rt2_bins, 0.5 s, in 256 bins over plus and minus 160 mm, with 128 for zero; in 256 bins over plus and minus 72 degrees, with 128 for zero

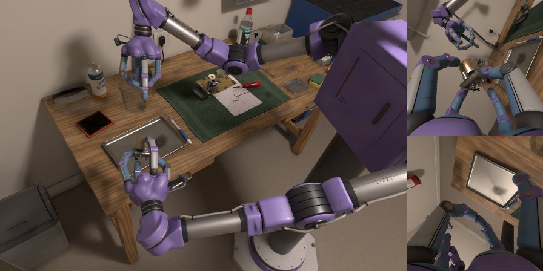R 689 -405 295, 18 41 -89, -98 5 -17, 2, tips 0 -10 164, 115 0 177, 0 12 165, -116 0 177. L 727 -129 255, -4 -100 0, -95 4 -32, 38, tips 0 27 176, 60 0 179, -2 -30 178, -59 0 178. Camera 782 438 993, -27 -61 -75, -95 30 10

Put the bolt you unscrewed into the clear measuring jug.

0 128 27 99 105 149 66 255 128 128 128 128 128 128 128 128 129 128 128 128 128 128 128 128 128 128 225 128 128 128 128 128 128 128 128 128 128 128 128
